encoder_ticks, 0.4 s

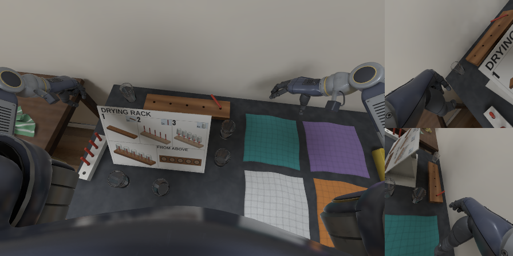R joints 72 61 -82 82 89 -69 -53, 494 -309 252, 0 -1 -100, 57 82 0, 96, tips 15 -12 123, 21 106 124, 4 106 125, -13 107 122, -28 104 102. L joints 93 54 -76 83 71 -67 -38, 438 483 240, -2 6 -100, -95 31 4, 14, tips 15 -27 124, 15 -68 126, 6 -44 74, -10 -40 66, -21 -39 60. Torso joints 761. Base. Head 6 64. Camera 95 7 801, 43 4 -90, 10 -99 0
2862,2747,1116,2977,3059,1266,1448,96,15,-12,123,21,106,124,4,106,125,-13,107,122,-28,104,102,3105,2664,1187,2995,2854,1281,1613,14,15,-27,124,15,-68,126,6,-44,74,-10,-40,66,-21,-39,60,761,0,0,2048,2114,2778

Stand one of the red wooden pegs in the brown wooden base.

2861,2747,1116,2974,3058,1267,1447,96,15,-12,123,21,106,124,4,106,125,-13,107,122,-28,104,102,3239,2610,1131,3131,2730,1279,1759,14,15,-26,124,15,-69,126,6,-44,74,-10,-40,66,-21,-39,60,761,0,0,2048,2114,2777
